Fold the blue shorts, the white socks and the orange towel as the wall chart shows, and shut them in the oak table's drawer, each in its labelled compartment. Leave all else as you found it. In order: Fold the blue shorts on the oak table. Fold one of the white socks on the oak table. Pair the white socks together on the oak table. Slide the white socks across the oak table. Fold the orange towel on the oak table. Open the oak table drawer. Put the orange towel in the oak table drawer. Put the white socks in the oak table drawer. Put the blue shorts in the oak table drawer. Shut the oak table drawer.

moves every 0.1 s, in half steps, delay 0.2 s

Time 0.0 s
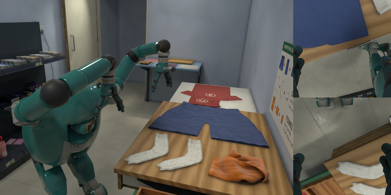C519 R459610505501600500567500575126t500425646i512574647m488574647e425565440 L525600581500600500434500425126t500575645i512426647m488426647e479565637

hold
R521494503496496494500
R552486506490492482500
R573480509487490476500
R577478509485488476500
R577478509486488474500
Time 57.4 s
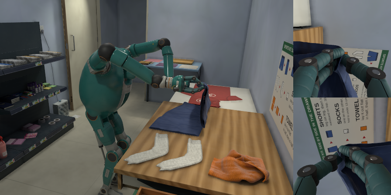C519 R572584541596499471504599510000t500495645i512503647m488506647e450548560 L598619650596504472504400499000t500504645i512495647m488494648e533553706

R490530502 L495508502
R475540506 L490510502
R474540508 L489508504
R476544509 L491508505
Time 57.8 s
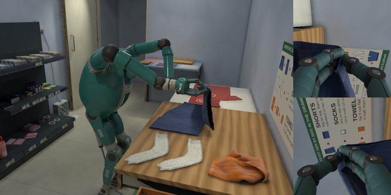C519 R574589541596500471503599510000t500495645i512503647m488506647e454550561 L598620650596504472504400499000t500504645i512495647m488494648e533553706

R479540508 L492510503
R487524505
R495508502
hold
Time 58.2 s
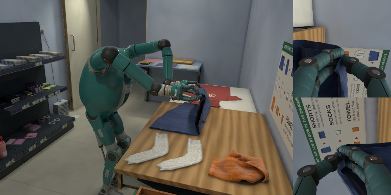C519 R569597542596500471503599510000t500495645i512503647m488506647e453552560 L596622651596504472504400499000t500504645i512495647m488494648e534555706

hold
hold
hold
hold
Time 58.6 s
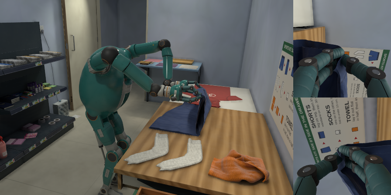C519 R569598542596499471504599510000t500495645i512503647m488506647e453552560 L596622651596504472504400499000t500504645i512495647m488494648e534555706

hold
hold
hold
hold
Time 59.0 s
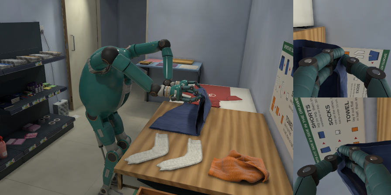C519 R569598542596500471503599510000t500495645i512503647m488506647e453552560 L596622651596504472504400499000t500504645i512495647m488494648e534555706

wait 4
R480514506 L492506503499500502500
R459530512501500503500 L485514504500500504500
R450536514 L482518505502500505500
R453534516 L484516506502500505500
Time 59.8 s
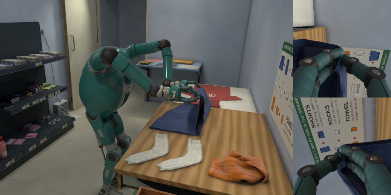C519 R566600543596500471503599510000t500495645i512503647m488506647e453553559 L595623651596505472505400499000t500504645i512495647m488494648e534555706

R453536516499500502500e485502493 L484518506502500505500e510506511
R453536516e487500494 L482516505501500507500e511508514
R451536515e484504493 L482518505501500507500e508506510
R452530513502500501500e485506493 L485508504502500505500
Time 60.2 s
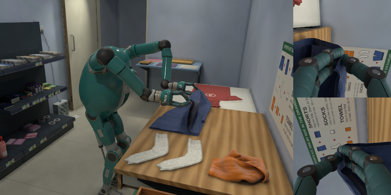C519 R557606546596501471502599510000t500495645i512503647m488506647e448553557 L592626652596509472508400498000t500504645i512495647m488494648e535556707

R451538515e495502498 L482520505502500505500
R451536515e498502499 L482516505502500505500e508512512
R455536517499500502500 L484518506502500505500e511514518
R454536514 L486518507501500507500e509512515
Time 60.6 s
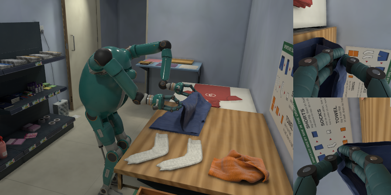C519 R545615550596502471501599511000t500495645i512503647m488506647e445554556 L587631654595514472513401496000t500504646i512495647m488494648e536557708

R454536514502500505500 L485518504501502507500
R457536513503500508500e504498502 L486514502501500507500
R458540514502500510500e509496504 L486518502502500510500
R463538514503500508500 L488516503502500510500
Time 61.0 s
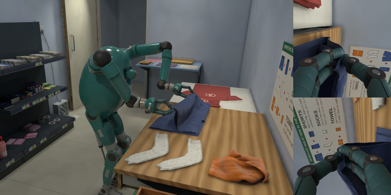C519 R535623553596506471498599512000t500495645i512503647m488506647e444556555 L584634655594519472518402495000t500504646i512495647m488494648e537559711

R459536512503500508500 L489512504503500508500
R458544514502500510500 L487524505504500511500
R459536512502500510500 L488516501503500508500
R458536514502500510500 L488514501503500508500
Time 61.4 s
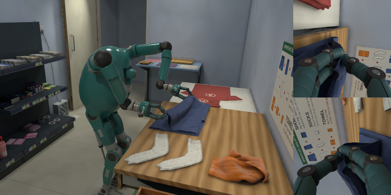C519 R528630556595511472492599513000t500495645i512503647m488506647e445556555 L582638655593525472524403493000t500504646i512495647m488494648e537559711

R458536514503500508500 L486516502502500510500
R460538515503500508500 L488516503502500510500
R459538512502500510500 L488516503502500510500
R462534511502500510500 L488514503503500508500
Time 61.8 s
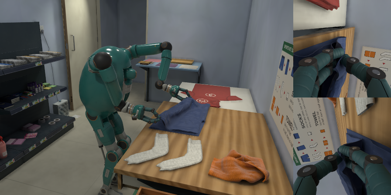C519 R518639559594519472485598515000t500495645i512502647m488506647e444559554 L579642656591533473531405491000t500504646i512495647m488494648e538560712

R476520509 L492510503502500505500
R492508503
hold
hold
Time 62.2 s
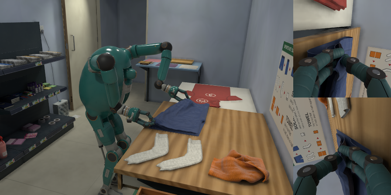C519 R511645561593524472480597517000t500495645i512502647m488506647e448560555 L576644656589537473536407489000t500504646i512495647m488494648e538560712

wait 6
Rt500521488i500483491m500483491 Lt500479487i500516491m500519490
Rt500505495i500498496m500497496 L500498500t500495495i500503496m500505495
Rt500488499i500514499m500511499 Lt500513499i500488499m500490498
Rt500483501i500518500m500514500 Lt500518500i500484500m500485499
Rt500482502i500519501m500515501 Lt500519501i500484501m500485500
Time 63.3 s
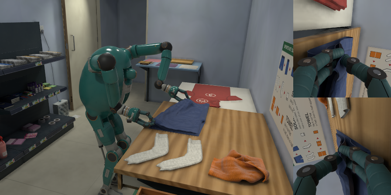C519 R511645561593524472480597517000t500494644i512504646m488508646e449560555 L577644656589537473536407489000t500505644i512494646m488493647e538560713

Rt500491501m500508501 Lt500510501i500491501m500491501
Rt500497500i500512500m500503500 Lt500502500i500497500m500497500
Rt500501500i500511500 Lt500499500
R495506502502500501500t500501500i500511501 Lm500501500
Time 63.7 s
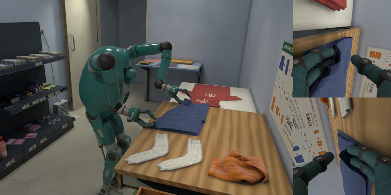C519 R512645561593524472480597516025t500477646i512517646m488521647e449560555 L577644657589537473536407489028t500524645i512478646m488478647e538560713

R495506502i500512501 L501498498
Ri500512501
Ri500512501 L501496498
R495506502i500512501 L500496500
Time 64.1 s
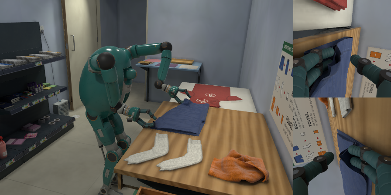C519 R512644561593524472480597516025t500478645i512519646m488522646e448559555 L577644656589538473536407489027t500523645i512479646m488478647e538560713

R495504502i500512501
R488504503 L492496503
R476506505 L481496507e498492495
R469506506i500509501 L475496511
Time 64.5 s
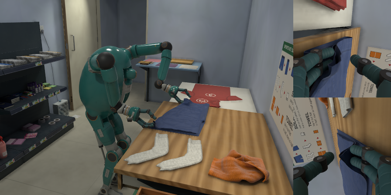C519 R512644561593524472480597516027t500478645i512522646m488522646e448559555 L576644657589538473536407489027t500523645i512479646m488479647e538560713

R470504504i500508501 L474496510
R470504504i500508501 L474494510
R469504506 L473496512
R469504506i500506501 L475498513
